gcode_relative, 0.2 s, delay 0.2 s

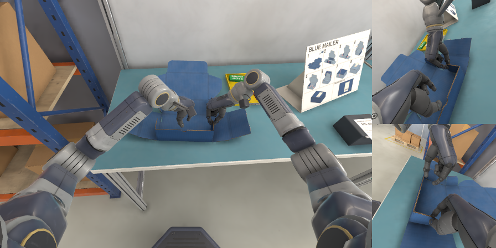R 547 -113 961, -20 6 -98, 30 95 0, 0, tips 14 42 123, 17 52 125, 7 45 63, -10 43 56, -22 41 51. L 517 4 1006, -6 0 -100, -80 60 5, 14, tips 15 -26 124, 16 -67 126, 6 -44 75, -10 -40 66, -21 -39 60. Base. Head 0 52. Camera 109 0 1509, 62 0 -79, 0 -100 0

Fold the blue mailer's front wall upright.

T2 G91 G1 X-8.6 Y-2.7 Z4.3 A0.5 B-0.4 C7.0 S16.1
